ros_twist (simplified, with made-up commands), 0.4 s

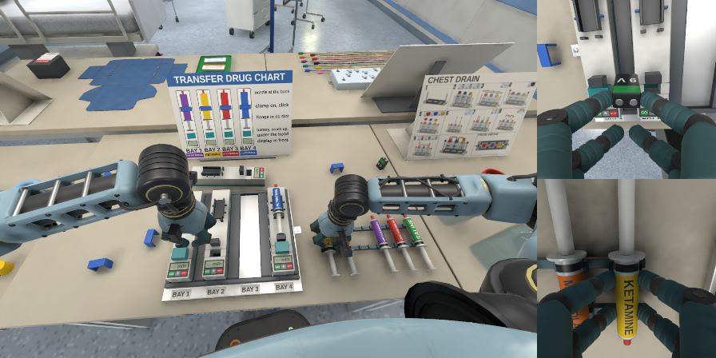R 314 -239 28, -1 0 -100, 17 99 0, 15, tips 18 -15 130, 19 16 131, -19 16 130, -19 -15 130. L 350 105 159, 4 10 -99, -27 -96 -11, 22, tips 19 19 131, 19 -19 131, -19 -10 128, -19 10 129. Base. Camera 126 -18 611, 59 -14 -79, -24 -97 0

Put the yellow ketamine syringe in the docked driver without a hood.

right_twist: {linear: {x: 0.000, y: -0.001, z: 0.000}, angular: {x: 0.00, y: 0.00, z: 0.00}}
right_gripper: {position: 0.000}
right_thumb: {thumb_x: 0.000, thumb_y: 0.000, thumb_z: 0.000}
right_index: {index_x: 0.000, index_y: 0.000, index_z: 0.000}
right_middle: {middle_x: 0.000, middle_y: 0.000, middle_z: 0.000}
right_ring: {ring_x: 0.000, ring_y: 0.000, ring_z: 0.000}
left_twist: {linear: {x: -0.052, y: -0.041, z: -0.097}, angular: {x: 0.02, y: -0.05, z: 0.13}}
left_gripper: {position: 0.007}
left_thumb: {thumb_x: 0.000, thumb_y: 0.003, thumb_z: 0.001}
left_index: {index_x: 0.000, index_y: -0.003, index_z: 0.000}
left_middle: {middle_x: 0.000, middle_y: -0.002, middle_z: 0.001}
left_ring: {ring_x: 0.000, ring_y: 0.003, ring_z: 0.001}
cmd_vel: {linear: {x: 0.000, y: 0.000}, angular: {z: 0.000}}
